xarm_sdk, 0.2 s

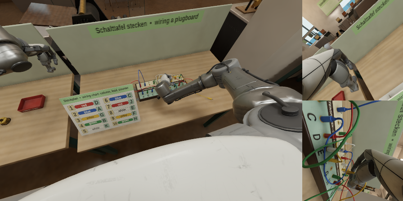R 636 -341 918, 14 -81 -57, 99 16 1, 0, tips 18 39 122, 19 62 124, 7 48 68, -11 46 60. L 673 316 1210, 0 5 -100, -100 9 0, 12, tips 16 -30 122, 18 -71 124, 7 -47 80, -11 -43 71. Base. Head -17 59. Camera 122 -19 1610, 49 -15 -86, -28 -96 0
right.set_servo_cartesian([635.8, -341.3, 918.2, 178.5, 55.2, 98.2])
right.set_gripper_position(2)
right.move_thumb(17.7, 38.8, 122.3)
right.move_index(19.3, 62.2, 124.1)
right.move_middle(6.6, 48.3, 67.9)
right.move_ring(-10.9, 46.3, 59.8)
left.set_servo_cartesian([673.4, 315.6, 1210.4, 179.8, 2.8, -95.4])
left.set_gripper_position(101)
left.move_thumb(16.4, -30.5, 122.0)
left.move_index(17.7, -71.0, 124.1)
left.move_middle(7.1, -46.9, 79.8)
left.move_ring(-10.7, -43.4, 71.1)
base.move(0.0, 0.0, 0.0)
head.move(-16.6, 59.0)

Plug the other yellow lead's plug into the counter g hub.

right.set_servo_cartesian([629.8, -334.7, 911.7, 174.9, 56.6, 95.2])
right.set_gripper_position(0)
right.move_thumb(18.9, 44.4, 120.7)
right.move_index(19.9, 55.8, 121.6)
right.move_middle(6.6, 48.1, 67.6)
right.move_ring(-10.8, 45.5, 60.5)
left.set_servo_cartesian([673.3, 315.7, 1210.5, 179.8, 2.8, -95.4])
left.move_thumb(16.5, -30.1, 122.0)
left.move_index(17.2, -71.4, 124.0)
left.move_middle(7.1, -47.0, 79.9)
left.move_ring(-10.7, -43.8, 70.9)
head.move(-16.4, 59.0)
